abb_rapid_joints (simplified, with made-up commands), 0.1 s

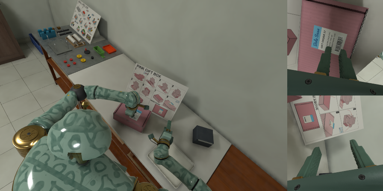R joints 68 68 -86 136 -3 -75 29, 538 -242 169, 98 10 -15, 15 0 99, 60. L joints 93 12 -81 92 105 -110 22, 537 -14 135, 24 -8 -97, -97 1 -24, 17. Torso joints 245. Base. Camera 9 -158 981, 63 13 -76, 39 -90 17
T_ROB_R: MoveAbsJ [67.7,67.6,-86.1,136.2,-3.2,-75.4,28.7], v10, fine, tool0;
T_ROB_R: g_MoveTo 59.6;
T_ROB_L: MoveAbsJ [93.3,11.8,-80.5,91.6,104.8,-110.2,21.8], v10, fine, tool0;
T_ROB_L: g_MoveTo 17.1;
Set_torso [245.2];
Set_base [0.0,0.0,0.0];

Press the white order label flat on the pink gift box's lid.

T_ROB_R: MoveAbsJ [67.7,67.6,-86.1,136.3,-3.1,-75.5,28.6], v10, fine, tool0;
T_ROB_L: MoveAbsJ [96.4,16.7,-79.4,95.4,109.8,-112.2,21.9], v200, fine, tool0;
T_ROB_L: g_MoveTo 34.0;
